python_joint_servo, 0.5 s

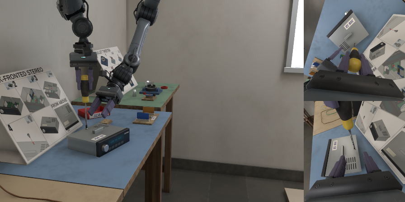R joints 25 38 -98 82 13 2 -142, 329 -50 920, 38 72 -58, 89 -46 0, 54. L joints 62 11 -100 87 -73 -26 86, 362 8 1036, -1 1 -100, 98 19 -1, 30. Torso joints 725. Base. Camera 88 1158 1262, 2 -97 -23, -100 -3 1
right.servo_j([0.440, 0.657, -1.702, 1.433, 0.221, 0.027, -2.486])
right.gripper.move(0.054)
left.servo_j([1.080, 0.185, -1.746, 1.515, -1.282, -0.454, 1.496])
left.gripper.move(0.030)
torso.move(0.725)
base.move(0.000, 0.000, 0.000)

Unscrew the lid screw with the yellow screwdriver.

right.servo_j([0.440, 0.657, -1.702, 1.434, 0.221, 0.026, -2.486])
left.servo_j([1.040, 0.201, -1.698, 1.517, -1.295, -0.493, 2.414])
left.gripper.move(0.000)
